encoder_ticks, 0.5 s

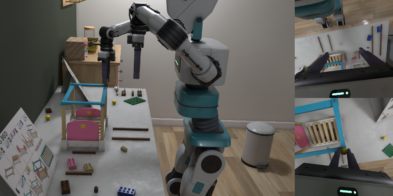R joints 119 32 -117 89 -66 80 65, 502 -180 274, 0 0 -100, -27 -96 0, 26. L joints 134 40 -98 111 129 -98 71, 340 152 418, 0 0 -100, 0 100 0, 128. Torso joints 387. Base. Camera 350 1504 772, -4 -94 -33, -100 3 6
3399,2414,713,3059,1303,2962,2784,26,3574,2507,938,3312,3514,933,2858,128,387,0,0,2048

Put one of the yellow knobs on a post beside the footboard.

3450,2385,628,3057,1365,2913,3448,0,3573,2507,938,3311,3514,933,2858,128,387,0,0,2048
